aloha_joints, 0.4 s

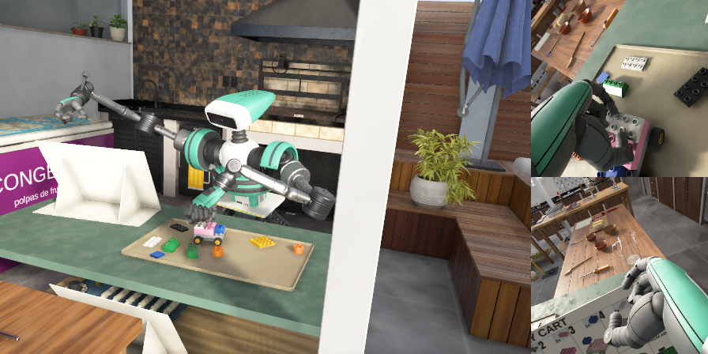R joints -16 108 55 68 136 -67 28, 577 -422 338, 20 80 -57, 97 -25 -1, 22, tips 16 21 106, 17 73 107, 6 44 74, -10 40 66, -22 39 59. L joints 75 58 -48 122 62 -81 37, 526 168 56, 1 -1 -100, -95 30 -2, 15, tips 17 -26 105, 17 -69 106, 7 -44 63, -10 -42 56, -22 -42 51. Torso joints 151. Base. Camera 1514 990 568, -83 -49 -25, -52 85 7
[1.305, 1.016, -0.833, 2.129, 1.087, -1.419, 0.651, 0.16, 0.017, -0.026, 0.105, 0.017, -0.069, 0.106, 0.007, -0.044, 0.063, -0.010, -0.042, 0.056, -0.022, -0.042, 0.051, -0.279, 1.886, 0.957, 1.191, 2.374, -1.169, 0.497, 0.23, 0.016, 0.021, 0.106, 0.017, 0.073, 0.107, 0.006, 0.044, 0.074, -0.010, 0.040, 0.066, -0.022, 0.039, 0.059, 0.151, 0.000, 0.000, 0.000]

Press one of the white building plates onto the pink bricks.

[1.309, 1.013, -0.831, 2.132, 1.091, -1.433, 0.653, 0.18, 0.017, -0.024, 0.105, 0.017, -0.071, 0.106, 0.007, -0.043, 0.063, -0.010, -0.041, 0.056, -0.021, -0.042, 0.051, -0.279, 1.888, 0.957, 1.188, 2.375, -1.171, 0.497, 0.24, 0.016, 0.021, 0.106, 0.017, 0.073, 0.107, 0.006, 0.044, 0.074, -0.010, 0.040, 0.066, -0.021, 0.039, 0.059, 0.151, 0.000, 0.000, 0.000]
